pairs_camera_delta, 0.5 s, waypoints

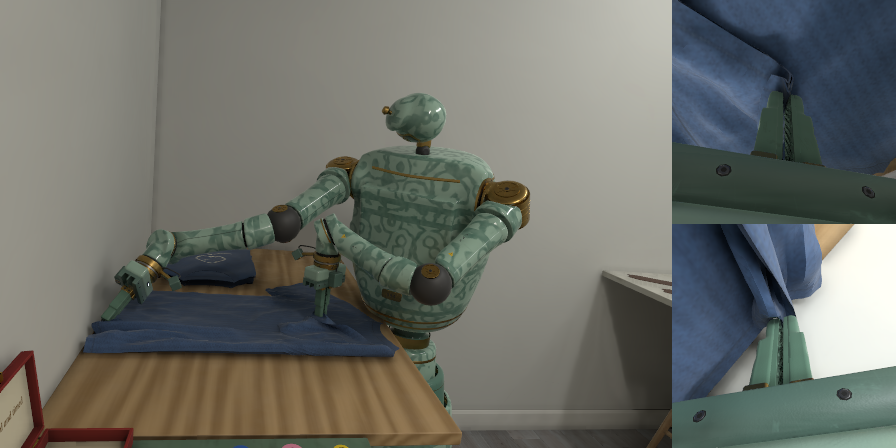R -503 205 1146, -42 71 -56, 19 -53 -82, 2. L -38 222 1322, -11 97 20, 63 -8 77, 5. Base. Camera 1319, 11 -98 -19

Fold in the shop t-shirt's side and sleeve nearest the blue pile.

R: position x=+0 y=+0 z=+0 rotation rx=+0.0 ry=+0.1 rz=+0.0 grip=+12 | L: position x=+0 y=+0 z=+0 grip=+9 | base forward=+0 left=+0 turn_left=+0.0
